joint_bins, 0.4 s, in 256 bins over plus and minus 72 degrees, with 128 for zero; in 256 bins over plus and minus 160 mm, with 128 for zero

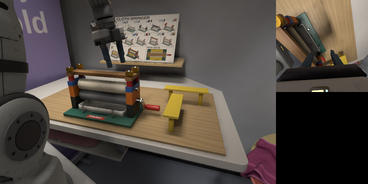R joints -27 8 113 -13 60 127, 464 161 188, 10 -17 -98, 99 -4 11, 58. Torso joints 380. Camera 41 -282 299, 73 58 -36, 62 -79 -2

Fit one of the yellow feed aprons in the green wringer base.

144 136 129 109 111 114 134 128
